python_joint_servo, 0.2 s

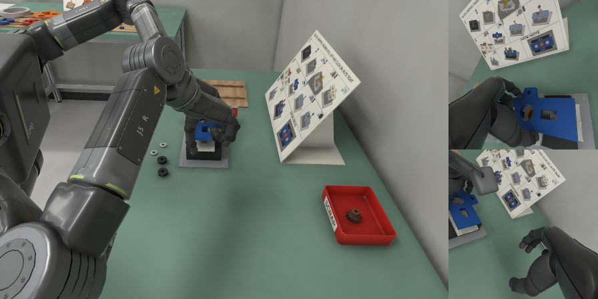R joints 95 56 -61 117 76 -88 41, 482 -210 187, 0 0 -100, 96 28 0, 56, tips 15 12 125, 24 82 125, 6 82 125, -10 40 66, -21 39 59. L joints 117 15 -104 101 71 -87 106, 517 15 103, 0 0 -100, -94 -33 0, 46, tips 16 -7 125, 16 -89 126, 6 -45 63, -10 -43 56, -22 -42 51. Torso joints 213. Base. Camera 378 -688 557, 22 76 -62, 97 -24 4
right.servo_j([1.663, 0.982, -1.062, 2.034, 1.333, -1.533, 0.723])
right.gripper.move(0.056)
right.move_thumb(0.015, 0.012, 0.125)
right.move_index(0.024, 0.082, 0.125)
right.move_middle(0.006, 0.082, 0.125)
right.move_ring(-0.010, 0.040, 0.066)
right.move_little(-0.021, 0.039, 0.059)
left.servo_j([2.044, 0.261, -1.814, 1.762, 1.244, -1.520, 1.849])
left.gripper.move(0.046)
left.move_thumb(0.016, -0.007, 0.125)
left.move_index(0.016, -0.089, 0.126)
left.move_middle(0.006, -0.045, 0.063)
left.move_ring(-0.010, -0.043, 0.056)
left.move_little(-0.022, -0.042, 0.051)
torso.move(0.213)
base.move(0.000, 0.000, 0.000)

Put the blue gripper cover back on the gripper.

right.servo_j([1.663, 0.982, -1.062, 2.035, 1.332, -1.533, 0.723])
right.move_thumb(0.015, 0.011, 0.125)
right.move_index(0.024, 0.083, 0.125)
left.servo_j([2.042, 0.254, -1.811, 1.750, 1.258, -1.528, 1.842])
left.gripper.move(0.030)
left.move_thumb(0.016, -0.019, 0.125)
left.move_index(0.016, -0.078, 0.126)
